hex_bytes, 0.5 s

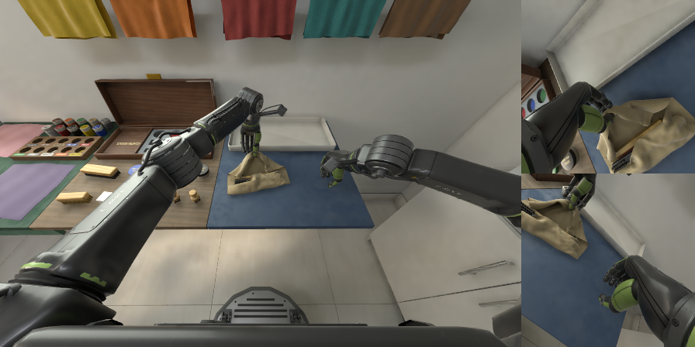R 212 425 348, 0 100 0, -18 0 98, 24, tips 15 27 124, 21 67 125, 4 66 125, -13 67 122, -28 68 109. L -22 472 516, -1 90 -44, 4 -44 -90, 0, tips 16 -43 122, 22 -56 125, 4 -53 124, -13 -50 122, -28 -52 109. Base. Head 0 49. Camera 1330, 0 75 66, 100 0 0

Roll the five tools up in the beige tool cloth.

800800800800800800BF48008008008008008008008008008008008008008008008087218929577FC837FFA800800800800800800800800800800800800800800800800800800800800
